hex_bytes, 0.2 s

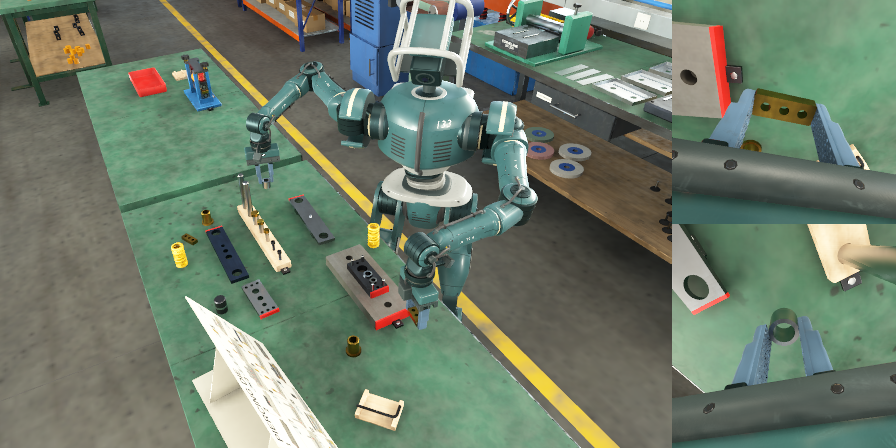R -280 968 1542, 0 100 0, -98 0 -21, 28. L 158 963 891, 0 100 1, 32 1 -95, 56. Base. Camera 1067, -2 61 80, 100 4 0

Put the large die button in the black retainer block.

A54782711800800800FFF800800800800800800954800800800
